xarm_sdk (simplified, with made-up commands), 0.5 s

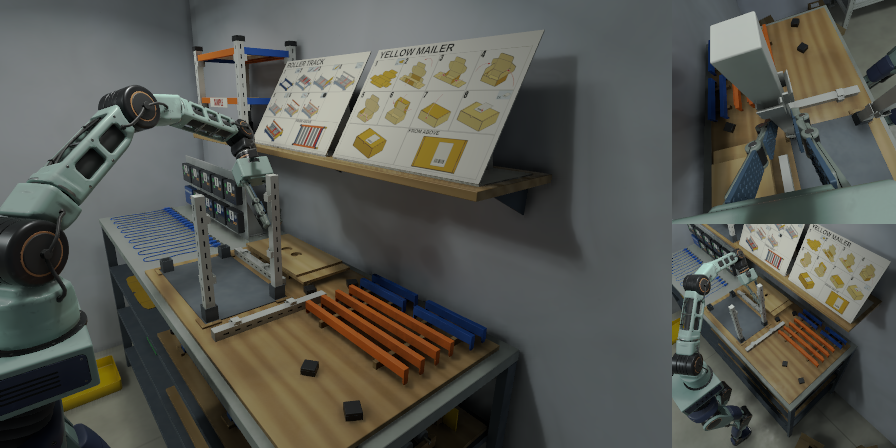R 574 154 249, 0 -63 -77, -100 0 0, 24. Base. Camera 70 -777 568, 59 75 -30, 79 -62 1
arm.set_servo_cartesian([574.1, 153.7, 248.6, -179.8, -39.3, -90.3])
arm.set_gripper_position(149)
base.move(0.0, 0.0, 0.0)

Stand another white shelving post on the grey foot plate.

arm.set_servo_cartesian([574.2, 153.8, 236.0, -179.7, -39.4, -90.4])
arm.set_gripper_position(80)
